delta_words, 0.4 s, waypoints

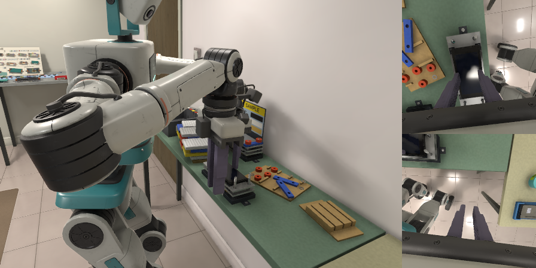R 41 324 508, 0 100 0, 35 0 -94, 20. L 100 428 785, 0 100 0, -90 0 -44, 45. Base. Camera 500, 1 37 93, 100 -2 0

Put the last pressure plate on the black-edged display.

R right 0 L up 1 open 31 B500500500
